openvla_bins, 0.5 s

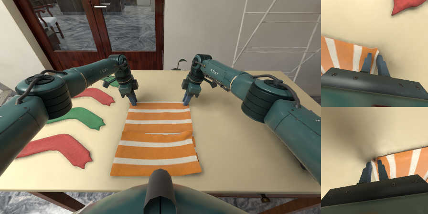R 124 -27 704, -20 72 66, 0 67 -74, 19. L -130 -27 703, 19 72 67, 0 -68 73, 18. Base. Head 0 45. Camera 642, 0 -71 -70

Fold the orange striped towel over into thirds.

128 131 125 128 128 128 17 128 131 125 128 128 128 16 128 128 128 128 128
